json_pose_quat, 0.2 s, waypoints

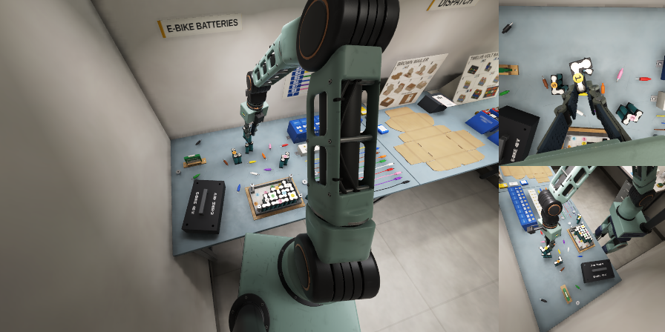R 567 198 175, 15 11 -98, 62 -78 1, 19. Base. Camera -9 142 752, 56 6 -83, 10 -99 0
{"arm": {"position": [0.567, 0.198, 0.175], "rotation": [0.027, -0.941, -0.327, -0.087], "gripper": 0.019}, "base": [0.000, 0.000, 0.000]}

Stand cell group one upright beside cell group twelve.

{"arm": {"position": [0.538, 0.176, 0.175], "rotation": [0.012, -0.984, -0.154, -0.086], "gripper": 0.009}}
